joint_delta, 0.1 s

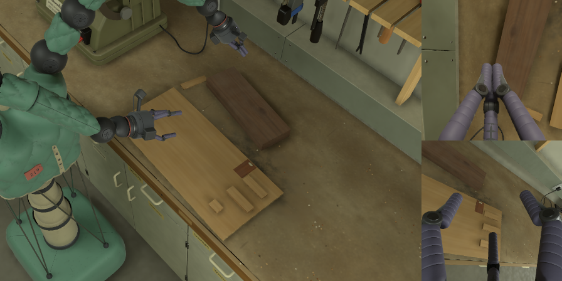R joints -38 31 32 89 120 30 -46, 462 345 353, 22 91 -36, 39 26 88, 82. L joints 62 22 -9 98 21 19 119, 370 769 310, 46 37 -81, 45 -88 -15, 2. Torso joints 415. Camera 1217 -285 1605, -40 43 -81, 69 72 5

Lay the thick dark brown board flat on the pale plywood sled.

R466540480450478455498500 L473567475383334600665498
